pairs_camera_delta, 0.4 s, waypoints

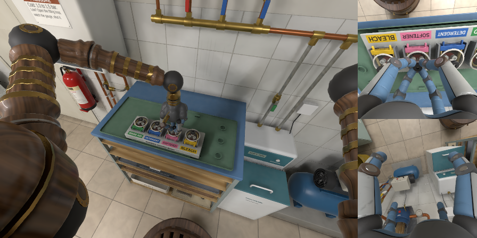R 821 182 437, 0 66 75, -25 -73 64, 195, tips 0 -110 179, 109 0 179, 0 109 179, -109 0 179. L -22 43 784, 0 66 75, -92 30 -25, 17, tips 0 19 178, 18 -1 178, 0 -17 178, -19 -1 178. Base. Camera 709, 0 -66 -75

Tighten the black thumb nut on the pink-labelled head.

R: position x=+0 y=+0 z=+0 middle middle_x=+0 middle_y=+0 middle_z=+0 | L: position x=+0 y=+0 z=-1 rotation rx=-0.5 ry=-9.9 rz=-11.2 grip=+3 thumb thumb_x=+0 thumb_y=+2 thumb_z=+0 index index_x=+1 index_y=+0 index_z=+0 middle middle_x=+0 middle_y=-1 middle_z=+0 ring ring_x=-1 ring_y=+0 ring_z=+0 | base forward=+0 left=+0 turn_left=+0.0
